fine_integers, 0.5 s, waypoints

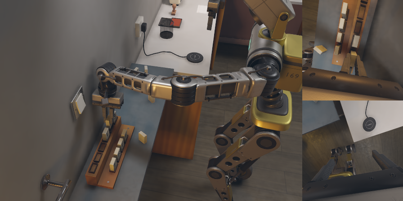R 300 -220 281, 0 0 -100, 0 -100 0, 110. L 579 397 120, -3 21 -98, 99 10 -1, 14. Camera 171 1117 983, 22 -70 -68, -95 -31 1
29991,-21985,28135,31411,0,5,11000,57940,39715,11962,-19941,-22086,-2010,1356

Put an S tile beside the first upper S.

29949,-21983,28135,31415,-7,3,11000,57931,39677,11559,-19998,-22064,-2047,719
